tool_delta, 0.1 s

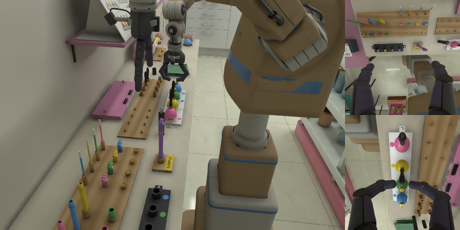R 19 524 1150, -1 100 0, -99 -1 14, 24, tips 0 -20 129, 0 20 130. L -61 268 638, 0 100 0, 10 0 99, 126, tips 0 75 146, 0 -74 147. Base. Camera 677, 2 52 85, 100 -3 0

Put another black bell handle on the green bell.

R485503488498499471501t500500500i500501500 L500499500 B500500500
